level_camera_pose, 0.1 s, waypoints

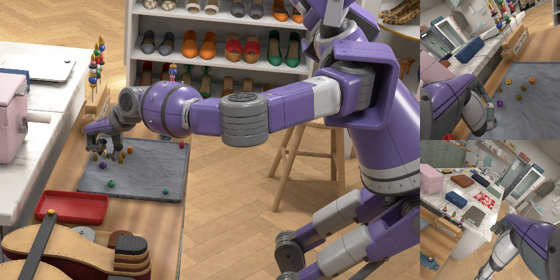R -40 459 1971, 0 100 0, -100 0 7, 96, tips 15 -12 123, 21 106 124, 4 106 125, -13 107 122. L -185 834 1482, -3 100 1, 83 3 -56, 4, tips 18 -32 106, 18 -60 108, 7 -43 68, -10 -41 60. Base. Camera 879, 4 46 89, 100 -9 0
R490615743500600500400500507096t500500500i500500500m500500500r500500500 L454708621497600501583503444004t500500500i500500500m500500500r500500500 B500500500

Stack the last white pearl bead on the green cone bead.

L461700637498600501583502444002t500498498i500503499m500499500
